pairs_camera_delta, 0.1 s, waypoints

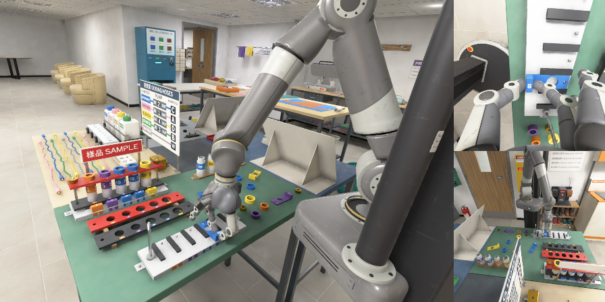R -24 246 729, -11 91 40, -64 -37 67, 13, tips 0 -19 176, 30 102 174, 0 17 178, -30 102 174. Base. Camera 1347, 8 -93 -37

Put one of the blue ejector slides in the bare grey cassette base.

position x=+0 y=-9 z=-3 grip=+7 thumb thumb_x=+0 thumb_y=-3 thumb_z=+0 index index_x=+0 index_y=+1 index_z=+0 middle middle_x=+0 middle_y=+3 middle_z=+0 ring ring_x=+0 ring_y=+1 ring_z=+0 | base forward=-1 left=+0 turn_left=+0.0
